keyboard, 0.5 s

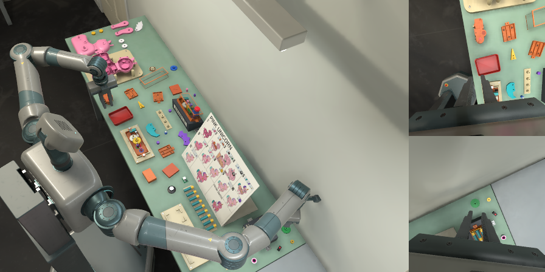R 408 1509 644, 5 100 -1, -8 -1 -100, 27. L -422 1471 1227, 1 100 0, 88 -1 48, 24. Base. Camera 2421, 3 81 58, 100 -4 0

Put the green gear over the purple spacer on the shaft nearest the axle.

R> d6 f47 w3 q1 L> a36 r12 w32
